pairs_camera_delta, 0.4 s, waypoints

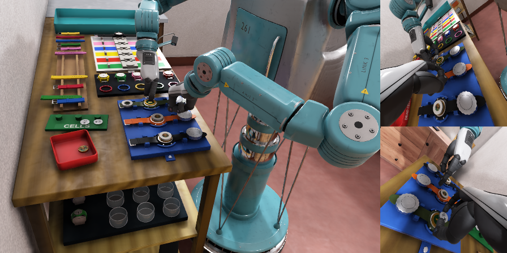R -119 -86 897, -10 81 58, 11 59 -80, 10, tips 18 29 107, 18 64 109, 7 45 62. L -25 -17 788, -9 82 56, 66 47 -58, 0, tips 33 -78 94, 29 -110 121, 5 -40 64. Base. Camera 1297, 11 -81 -57

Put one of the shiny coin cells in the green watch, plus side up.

R: position x=-1 y=+7 z=+6 rotation rx=-0.4 ry=-0.4 rz=-0.4 grip=-10 thumb thumb_x=+0 thumb_y=+3 thumb_z=-2 index index_x=+0 index_y=-6 index_z=-3 middle middle_x=+0 middle_y=+0 middle_z=+0 | L: position x=+0 y=+0 z=+0 thumb thumb_x=+0 thumb_y=+0 thumb_z=+0 index index_x=+0 index_y=+1 index_z=+0 middle middle_x=+0 middle_y=+0 middle_z=+0
